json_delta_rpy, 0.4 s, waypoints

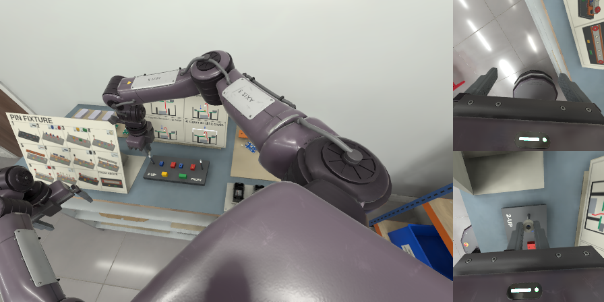R 640 -181 119, 10 7 -99, 55 -84 0, 18. L 621 129 106, 0 0 -100, 0 -100 0, 110. Base. Head -49 52. Camera 107 -58 680, 40 -47 -79, -76 -65 0

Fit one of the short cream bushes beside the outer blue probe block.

{"right": {"position": {"x": 0.3, "y": 0.1, "z": -10.8}, "rotation": {"roll": -0.1, "pitch": 0.1, "yaw": 0.2}, "grip": 0.00}, "left": {"position": {"x": 0.0, "y": -0.5, "z": 0.3}, "rotation": {"roll": 0.0, "pitch": -0.1, "yaw": 0.0}}, "base": {"forward": -0.1, "left": 0.0, "turn_left": 0.0}}
